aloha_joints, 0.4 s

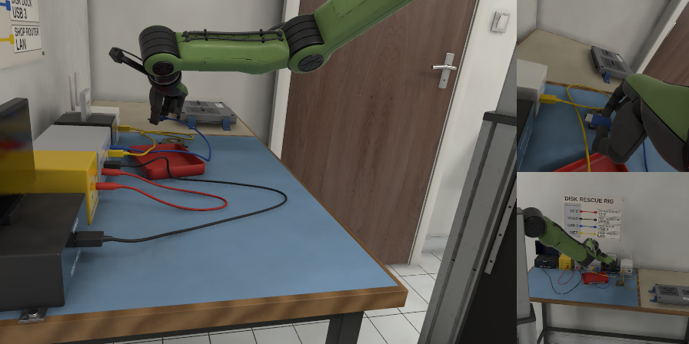R joints 13 49 65 -103 123, 338 -666 72, -1 -30 -96, -78 -59 19, 4, tips 18 33 106, 19 59 109, 7 45 62, -10 43 56. Torso joints 718. Base. Camera 759 109 268, -66 -68 -33, -74 67 10
[0.235, 0.853, 1.138, -1.799, 2.151, 0.04, 0.018, 0.033, 0.106, 0.019, 0.059, 0.109, 0.007, 0.045, 0.062, -0.010, 0.043, 0.056, 0.718, 0.000, 0.000, 0.000]

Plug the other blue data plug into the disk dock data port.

[0.201, 0.850, 1.076, -1.457, 2.047, 0.00, 0.018, 0.039, 0.104, 0.021, 0.047, 0.101, 0.007, 0.045, 0.062, -0.010, 0.042, 0.056, 0.718, 0.000, 0.000, 0.000]
